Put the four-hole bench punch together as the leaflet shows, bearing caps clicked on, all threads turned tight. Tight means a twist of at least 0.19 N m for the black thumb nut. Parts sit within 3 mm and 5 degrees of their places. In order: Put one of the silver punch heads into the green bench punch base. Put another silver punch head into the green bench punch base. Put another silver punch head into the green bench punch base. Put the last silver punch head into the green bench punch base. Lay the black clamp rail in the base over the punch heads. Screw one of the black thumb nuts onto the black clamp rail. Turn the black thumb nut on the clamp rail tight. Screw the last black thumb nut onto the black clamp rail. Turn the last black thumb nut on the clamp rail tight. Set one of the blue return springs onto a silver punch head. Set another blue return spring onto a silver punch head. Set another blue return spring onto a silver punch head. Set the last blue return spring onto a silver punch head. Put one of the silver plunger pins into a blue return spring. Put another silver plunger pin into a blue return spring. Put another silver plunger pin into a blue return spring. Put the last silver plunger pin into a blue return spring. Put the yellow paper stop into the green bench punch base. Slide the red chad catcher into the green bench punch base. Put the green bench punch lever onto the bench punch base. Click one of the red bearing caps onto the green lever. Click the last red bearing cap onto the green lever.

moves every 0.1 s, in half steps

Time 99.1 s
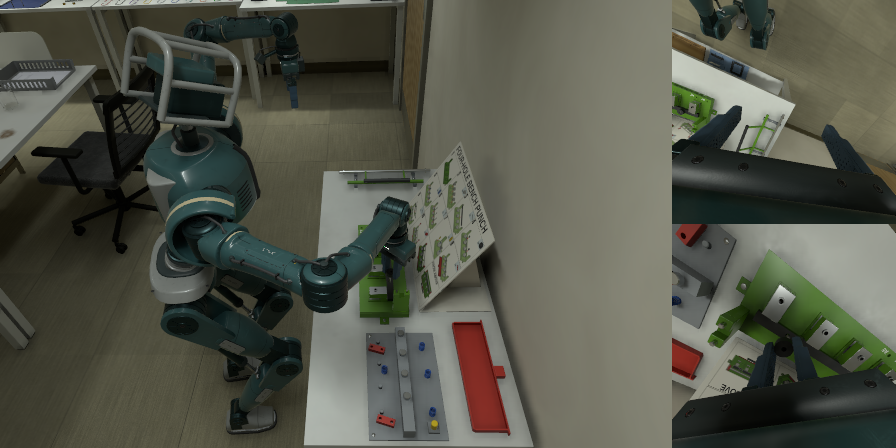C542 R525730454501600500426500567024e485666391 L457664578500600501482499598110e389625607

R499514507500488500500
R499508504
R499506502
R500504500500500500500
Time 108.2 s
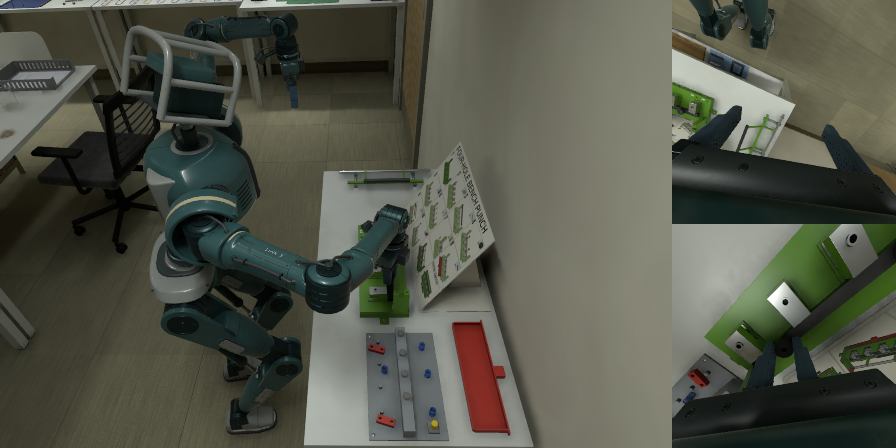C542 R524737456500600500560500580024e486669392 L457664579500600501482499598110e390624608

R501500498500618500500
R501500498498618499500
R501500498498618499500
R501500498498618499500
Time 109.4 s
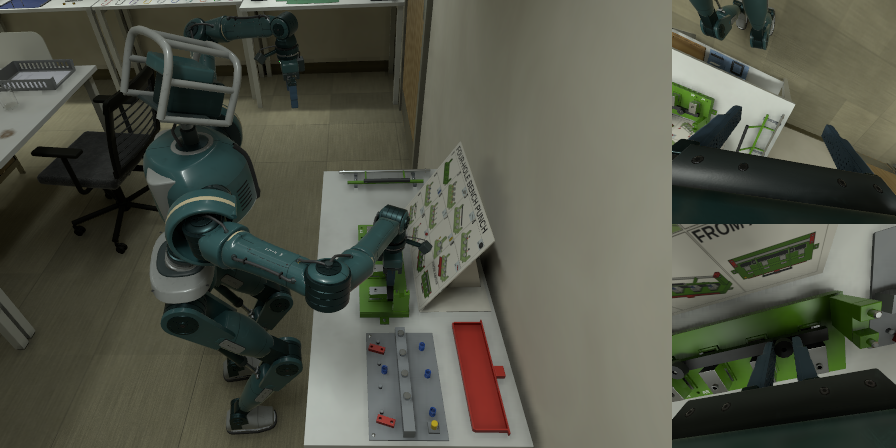C542 R525737455500600501485501401024e486668392 L457664579500600501482499598110e390624608

R501500498498618499500
R501500498500618500500e500498500
R501500498500618500500
R501500498500618500500
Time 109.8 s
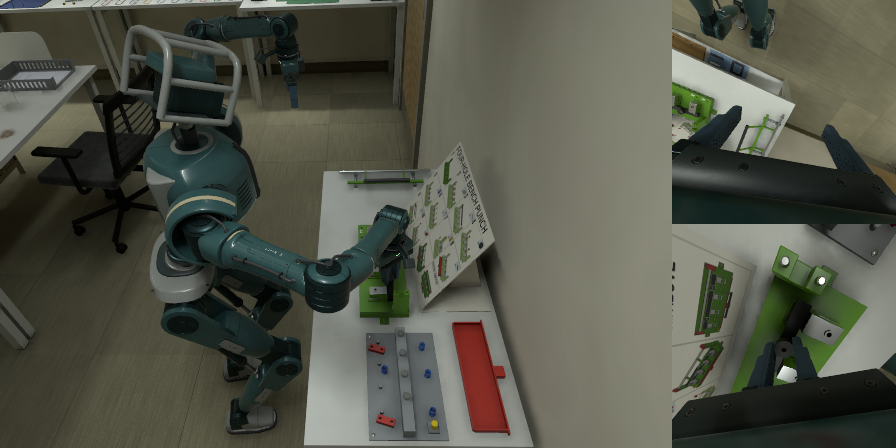C542 R524737455500600500413501450024e486668392 L457664579500600501482499598110e390624608

R501500498500616500500e502494504
R501500498500608500500
R501500498500568500500
hold
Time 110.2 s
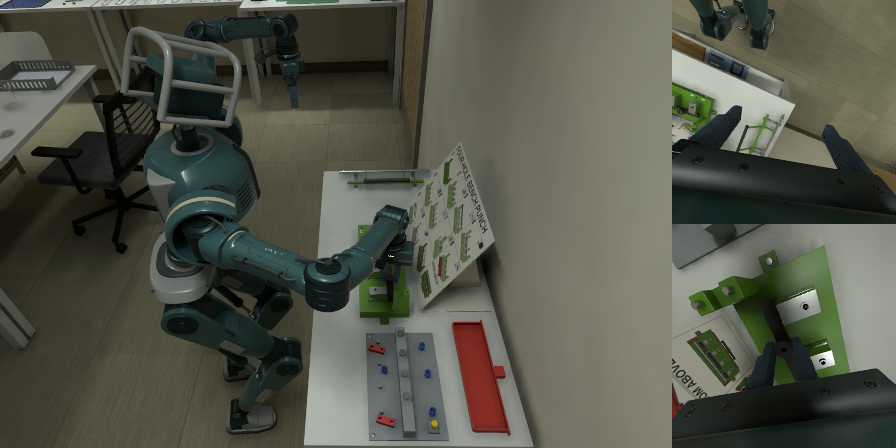C542 R524737455501600500402501520024e486667392 L457664579500600501482499598110e390625607

hold
R501500498499500502500
hold
hold
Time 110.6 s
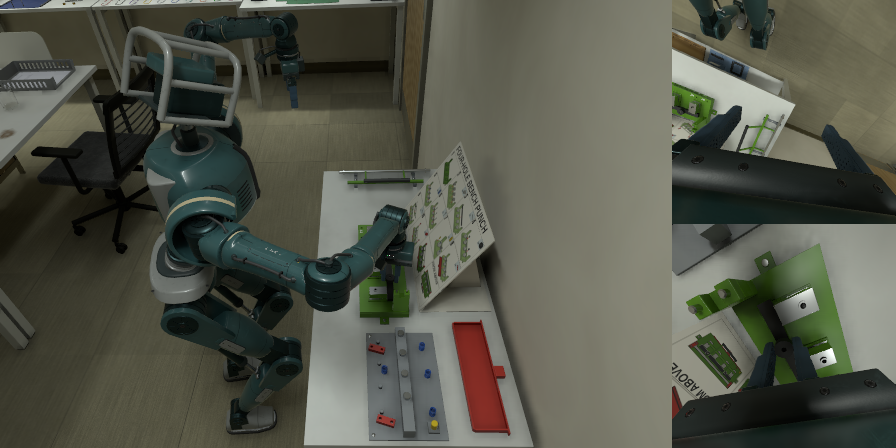C542 R524737455500600500402500522024e486667392 L457664579500600501482499598110e389625607

R501500498500500500510
R501500498500498500507
R500500500500498500500
hold
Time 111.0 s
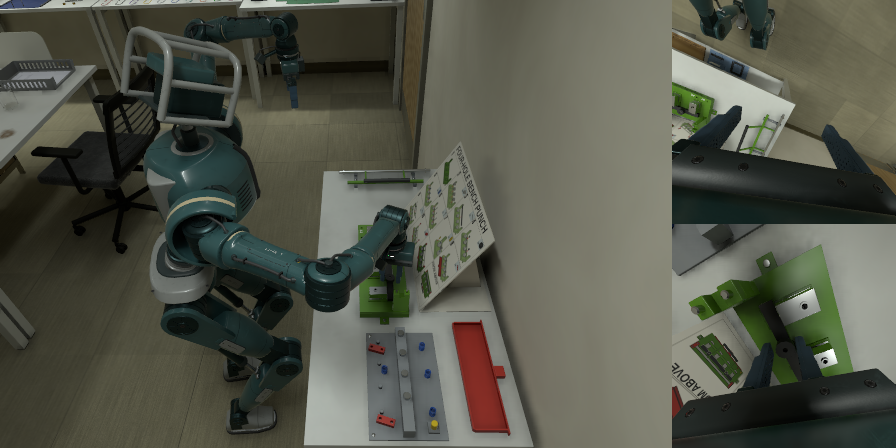C542 R525737455500600500402500522031e486667392 L457664578500600501482499598110e390625607

R499500502500492500500
R500500500500450500500
R500500500500406500500
R500500500500388500500
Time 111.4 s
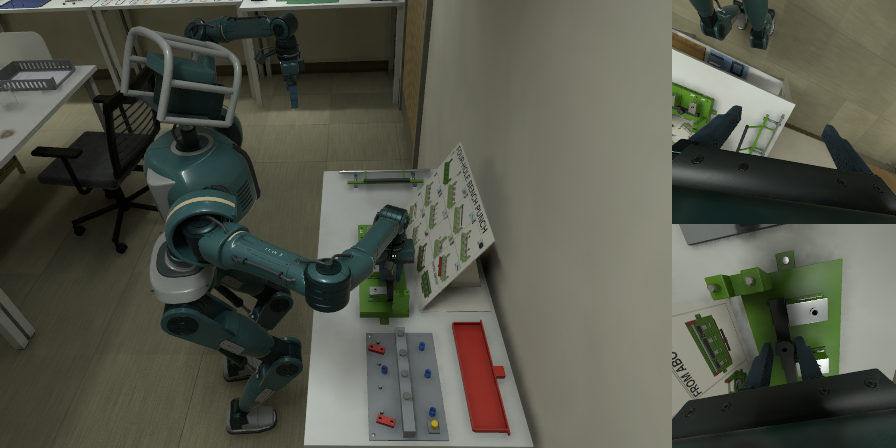C542 R525737455501600500401501486031e486668392 L457664578500600501482499598110e390625608

R500500500500382500500
R500498500500382500500e500498500
R500498500500382500500
R500500500500384500500
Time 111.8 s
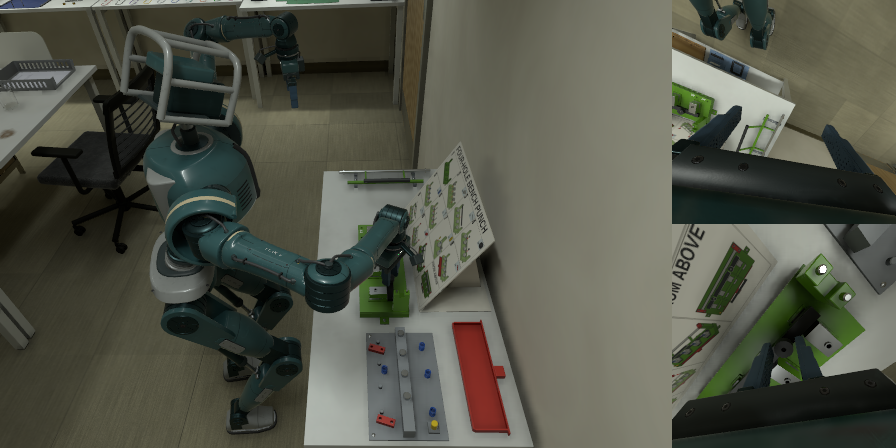C542 R525737455501600500448500415031e486668392 L457664578500600501482499598110e390624608

R500502500500382500500
R500500500500384500500e502496501 Le500502500
R500500500500382500500
R500500500500384500500
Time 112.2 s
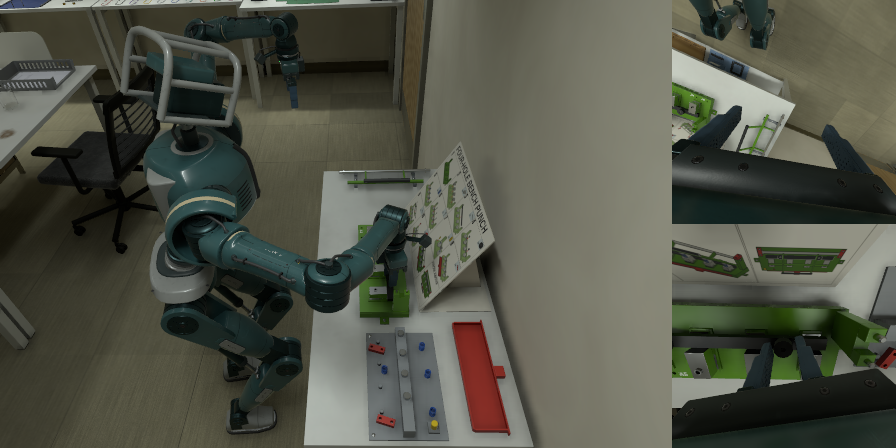C542 R525737455500600500534500406031e486668392 L457664579500600501482499598110e390625608

R500500500500384500500
R500500500500382500500
R500500500500382500500e500498500
R500500500500384500500
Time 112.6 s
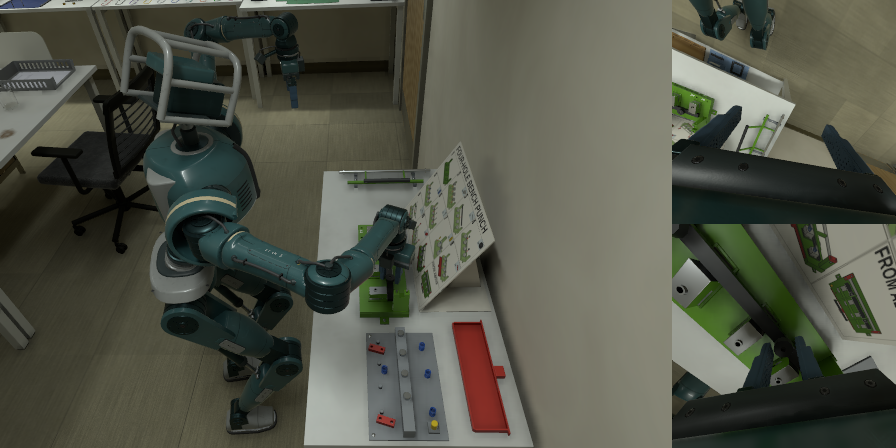C542 R525737455501600500594500466031e486668392 L457664578500600501482499598110e390624608

R500500500500384500500
R500502500499384502500
R500500500500384500500e502496501 Le500502500
R500498500500384500500
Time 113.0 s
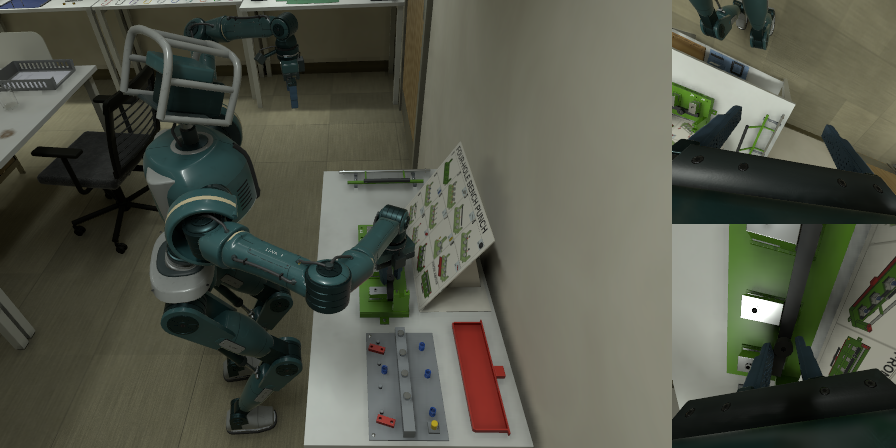C542 R525737455501600500586500551031e486668392 L457664579500600501482499598110e390624608

R500498500500382500500
R500500500500382500500
R500502500500382500500
R500500500499384502500e502496504
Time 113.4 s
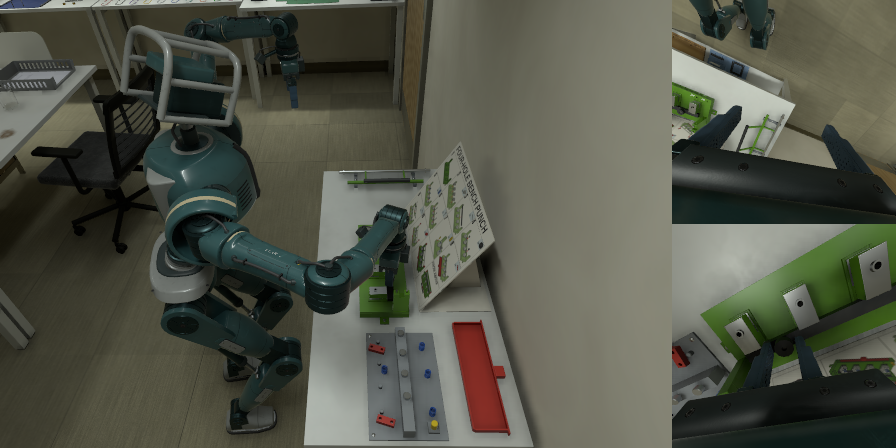C542 R525737455501600500514500599031e486669392 L457664578500600501482499598110e390624608

R500500500499384502500
R500500500500382500500
R500500500500390500482
R500500500500432500500
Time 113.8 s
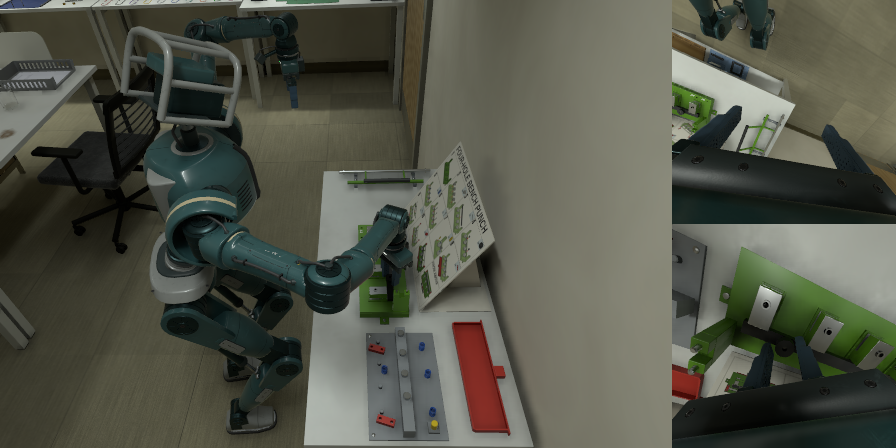C542 R525737455501600500435500576030e486669392 L457664578500600501482499598110e390625608

hold
hold
R501500498500508500500
R501500498500550500500
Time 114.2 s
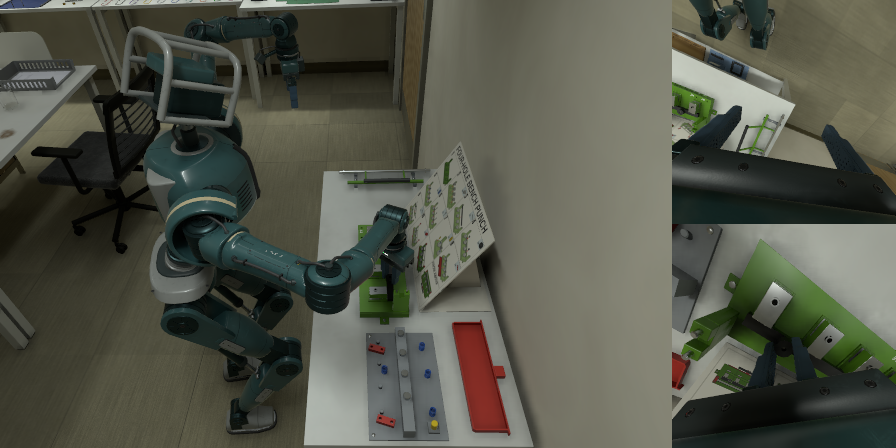C542 R525737456501600500428500570023e486669392 L457664579500600501482499598110e390625608

R501500498500594500500e500496500
R501500498500614500500
R501500498500618500500
R501500498500618500500e500496500 Le500502500
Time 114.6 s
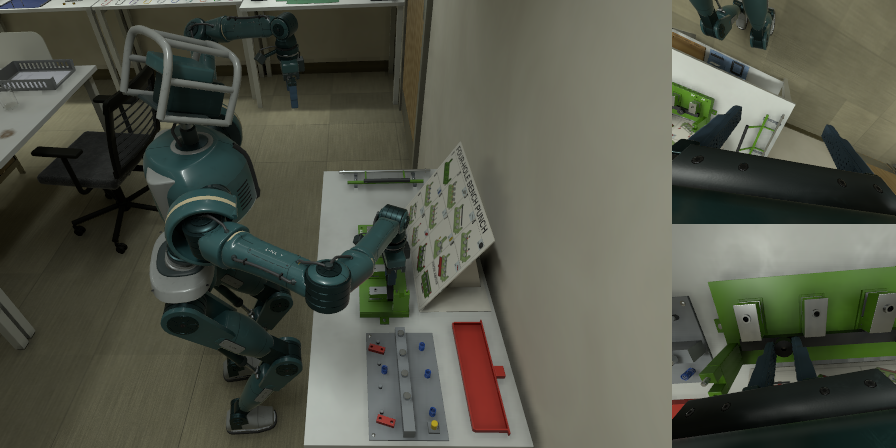C542 R525737455500600500498500600022e486669392 L457664579500600501482499598110e390624608

R501500498500618500500
R501500498498616499500
R501500498498618499500
R500500500500616500500
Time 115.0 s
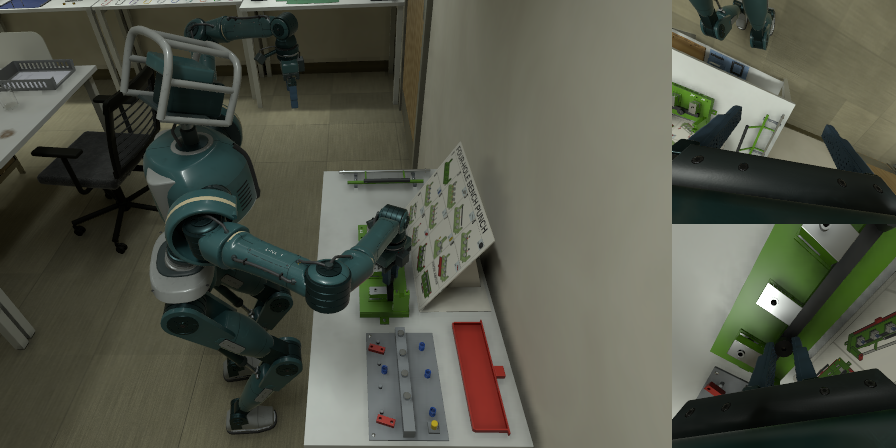C542 R525737455500600500576500565022e486668392 L457664579500600501482499598110e390625608

R500500500500618500500e498494499
R500500500500618500500
R500500500498616499500
R501500498498616499500
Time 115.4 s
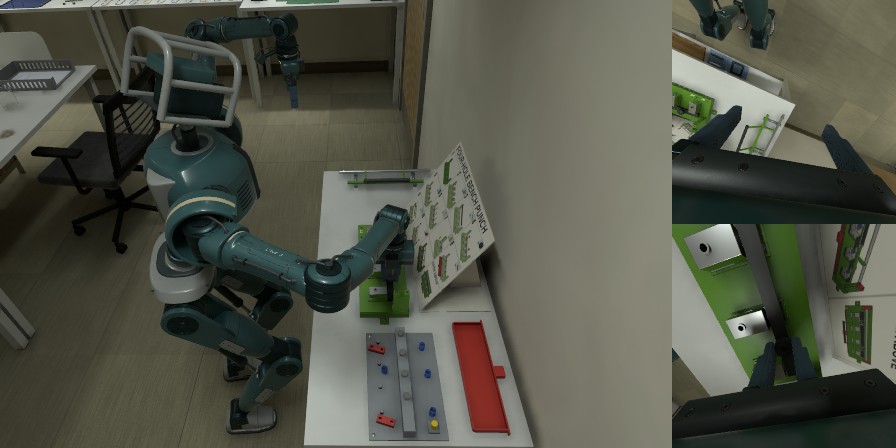C542 R524737455500600500598500482022e486668392 L457664578500600501482499598110e390625608

R503500500501616498500
R503500500501618498500e498492499
R503500500498618499500
R503500500498618499500
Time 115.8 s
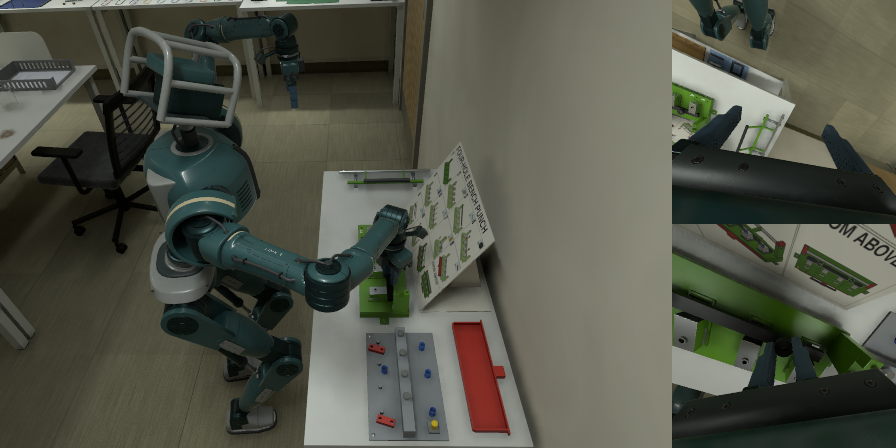C542 R524737455500600500549500413022e486667392 L457664579500600501482499598110e390625608

R503500500498618499500
R501500498498618499500
R501500498498616499500
R501500498498618499500e500496500
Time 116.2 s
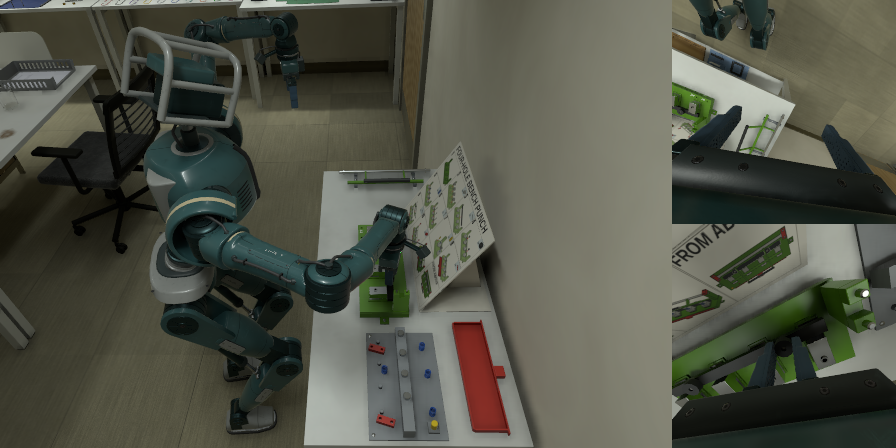C542 R524737456500600500463500407022e486668392 L457664579500600501482499598110e390625608

R501500498498616499500
R501500498500616500500
R501500498500618500500
R501500498500618500500e500496500
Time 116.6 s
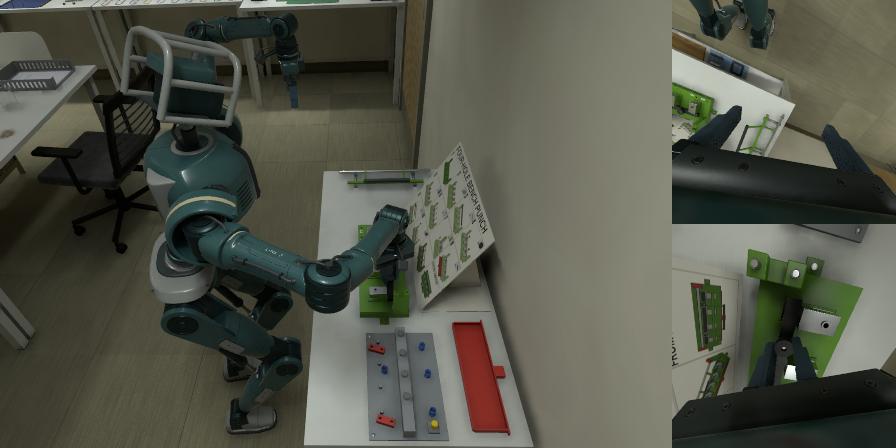C542 R524737456500600500405500470022e486668392 L457664579500600501482499598110e390625608

R501500498500608500500
R501500498500568500500
R501500498500524500500
hold
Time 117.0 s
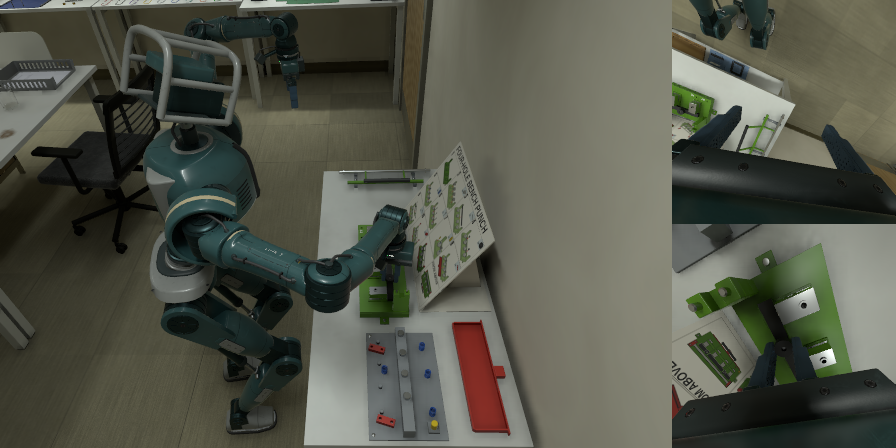C542 R524737456501600500402500521022e486668392 L457664579500600501482499598110e390624608

hold
R501500498500500500510
R501500498500500500508
hold
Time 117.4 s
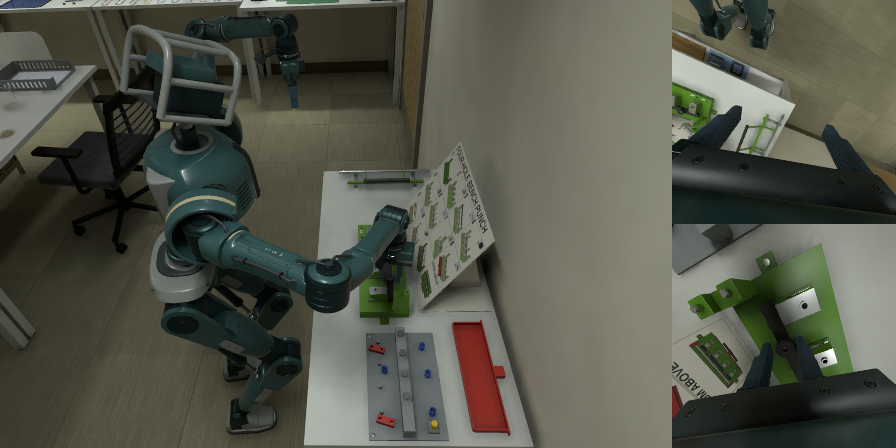C542 R525737455501600500402501521030e486668392 L457664578500600501482499598110e390624608

hold
R500500500500474500500
R500500500499426502500
R500502500499394502500
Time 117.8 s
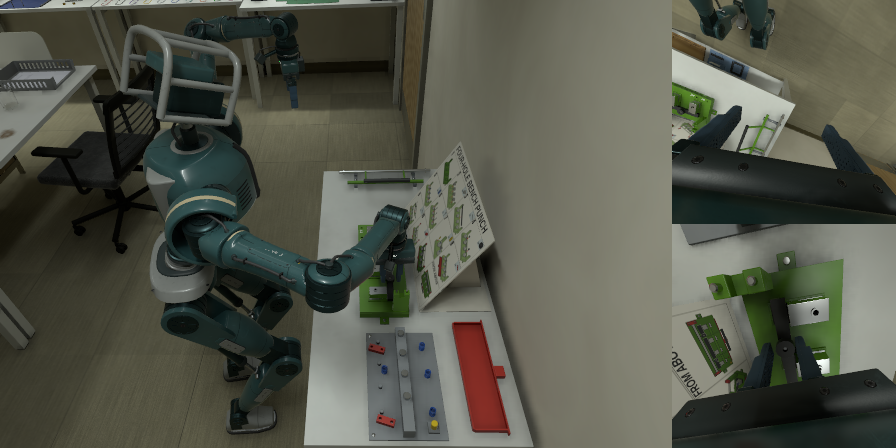C542 R525737455500600500401500485030e486668392 L457664578500600501482499598110e390624608

R500502500500384500500e502496501 Le500502500
R498500499500382500500
R499498502500382500500
R500500500500384500500
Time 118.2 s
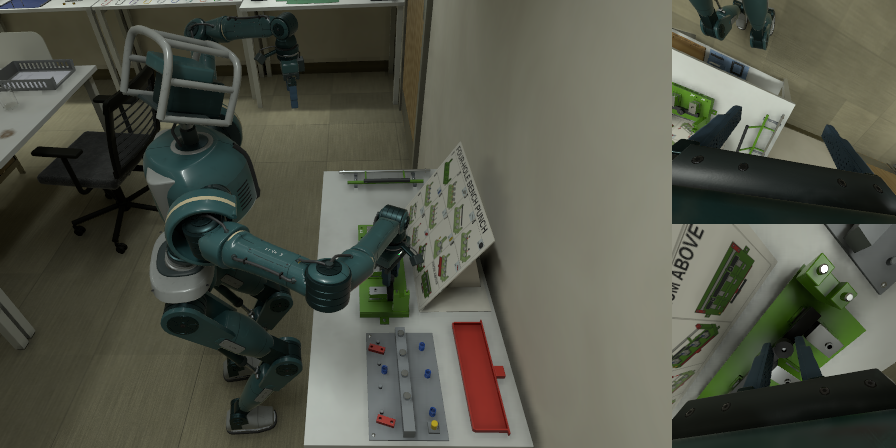C542 R525737455500600500448500414030e486668392 L457664579500600501482499598110e390625608

R500500500500382500500
R500500500500384500500e500496500 Le500502500
R500500500500382500500
R500500500499382502500
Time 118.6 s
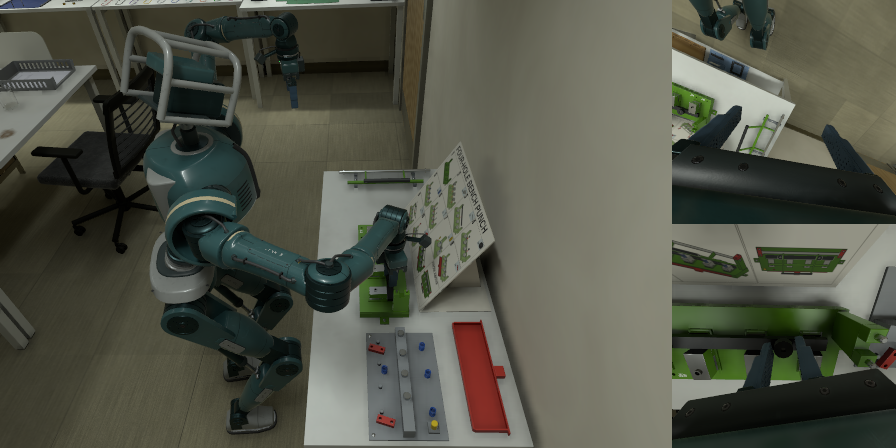C542 R525737455501600500533499406030e486668392 L457664579500600501482499598110e390625608

R500500500499382502500
R500500500502384501500
R500500500502384501500e498494499
R500500500500382500500
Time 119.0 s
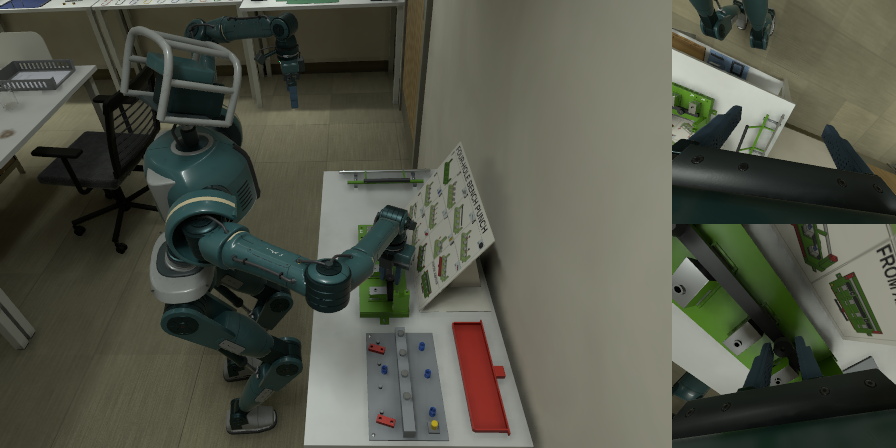C542 R525737455500600500594500466030e486668392 L457664578500600501482499598110e390625608

R500498500500384500500
R500500500500384500500
R500500500500384500500
R500500500499382502500
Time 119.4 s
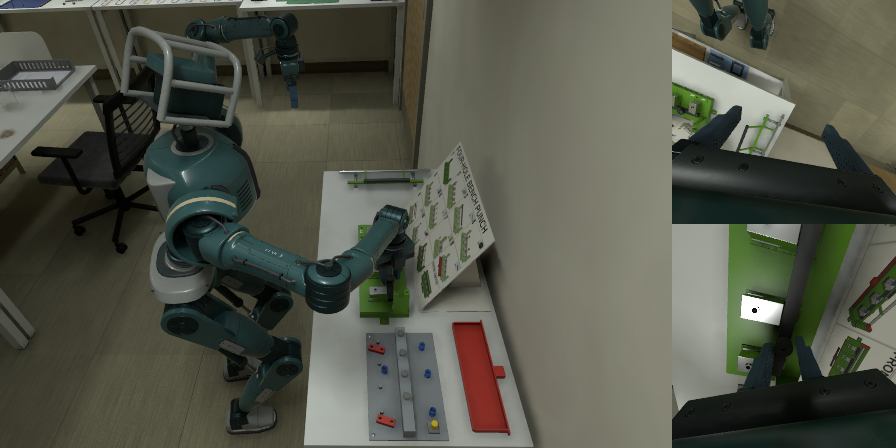C542 R525737455501600500586499551030e486668392 L457664578500600501482499598110e390625608

R500500500499384502500e500498500
R500502500500384500500
R500500500502382501500
R500500500499382502500
